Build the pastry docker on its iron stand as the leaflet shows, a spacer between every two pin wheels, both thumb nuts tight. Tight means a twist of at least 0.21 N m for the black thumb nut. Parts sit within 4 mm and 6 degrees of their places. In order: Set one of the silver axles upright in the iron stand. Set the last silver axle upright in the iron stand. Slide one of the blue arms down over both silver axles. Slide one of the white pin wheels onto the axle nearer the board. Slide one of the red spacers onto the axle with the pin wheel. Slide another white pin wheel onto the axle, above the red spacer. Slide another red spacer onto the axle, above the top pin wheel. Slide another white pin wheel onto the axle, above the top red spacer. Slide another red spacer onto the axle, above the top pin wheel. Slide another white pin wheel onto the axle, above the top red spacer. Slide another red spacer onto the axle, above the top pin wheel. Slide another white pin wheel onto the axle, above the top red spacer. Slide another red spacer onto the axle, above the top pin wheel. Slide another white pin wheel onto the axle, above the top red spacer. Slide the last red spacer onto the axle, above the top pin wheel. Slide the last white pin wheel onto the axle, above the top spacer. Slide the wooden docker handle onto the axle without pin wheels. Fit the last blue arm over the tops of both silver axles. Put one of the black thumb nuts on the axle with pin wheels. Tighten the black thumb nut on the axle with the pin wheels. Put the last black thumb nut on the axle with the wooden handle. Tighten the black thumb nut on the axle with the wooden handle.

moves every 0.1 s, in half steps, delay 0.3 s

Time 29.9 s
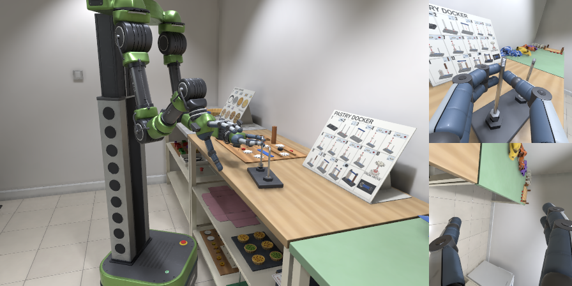C515 R511563467560545434531411467126t500425646i512574647m488574647e434569552 L551584560583501444444496417004t500512646i512492647m488490647e454571666

L500514503
L498514504
L497510502
L497506502
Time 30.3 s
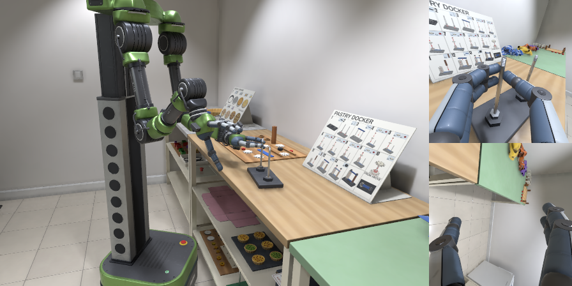C515 R511563467560545434531411467126t500425646i512574647m488574647e434569552 L551587560583502444444496417004t500512646i512492647m488490647e454571666

hold
L500498503
hold
hold
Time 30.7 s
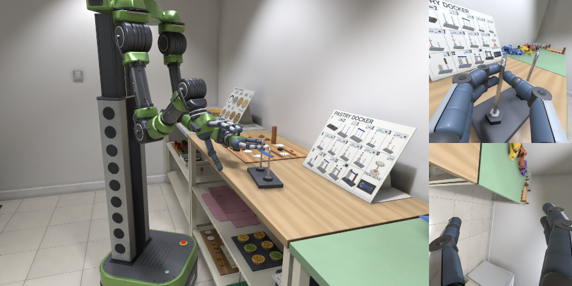C515 R511563467560545434531411467126t500425646i512574647m488574647e434569552 L551588560583501444444496417004t500512646i512492647m488490647e454571666

hold
hold
hold
Lt500494498
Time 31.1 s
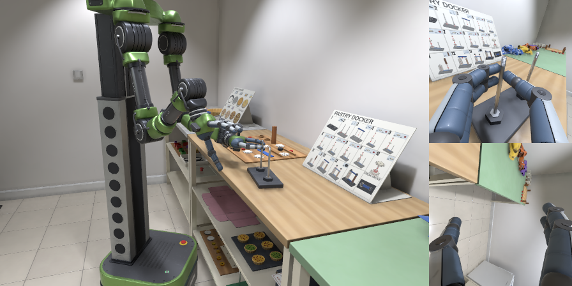C515 R511563467560545434531411467126t500425646i512574647m488574647e434569552 L551588560583502444444496417004t500512646i512492647m488490647e454571666

Lt500505502i500495502m500494502
Lt500524506i500473506m500472506
Lt500544505i500456505m500448503
Lt500547500i500451499m500446497
Lt500534495i500466496
Lt500523494i500475494m500481495
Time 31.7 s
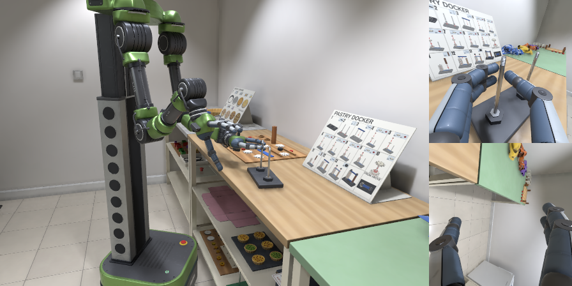C515 R511563467560545434531411467126t500425646i512574647m488574647e434569552 L551588560583502444444496417034t500526651i512476652m488474652e454571666

Lt500513496i500485496
hold
hold
L479492515t500496499i500504499m500505499
